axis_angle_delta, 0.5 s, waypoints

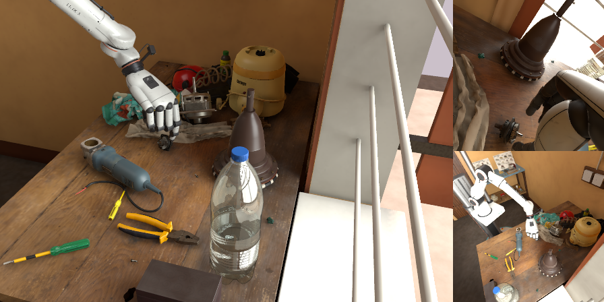R 697 107 834, 0 0 -100, 70 -71 0, 35, tips 21 27 177, 21 106 178, 9 62 105, -14 57 94, -30 55 85. Base. Camera 711 -999 1511, 14 81 -56, 99 -15 3

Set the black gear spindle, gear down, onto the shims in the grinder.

position: 1.6 1.9 -4.6; rotation: -0.07 0.12 -0.99 1.0; gripper: 3.5; thumb: 0.0 0.0 0.0; index: 0.0 0.0 0.0; middle: 0.0 0.0 0.0; little: 0.0 0.0 0.0
base: 0.0 0.0 0.0
